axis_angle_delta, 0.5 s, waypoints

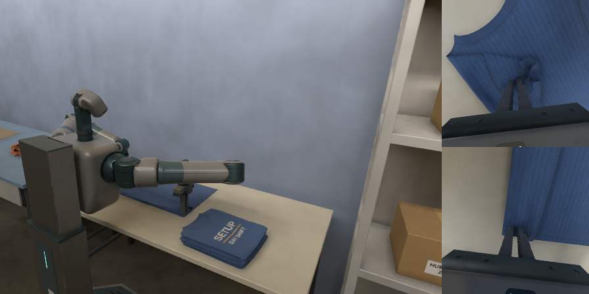R 430 -242 818, 5 0 -100, 99 9 5, 12. L 467 260 817, 4 -2 -100, 94 -34 5, 12. Base. Camera -666 -1124 1664, 81 49 -32, 53 -84 5

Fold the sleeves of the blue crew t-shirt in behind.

right position: 0.5 0.1 -0.3; rotation: 0.66 0.47 -0.58 0.6; gripper: 2.8
left position: 0.7 -0.3 -0.2; gripper: 3.4
base: 0.0 0.0 0.0
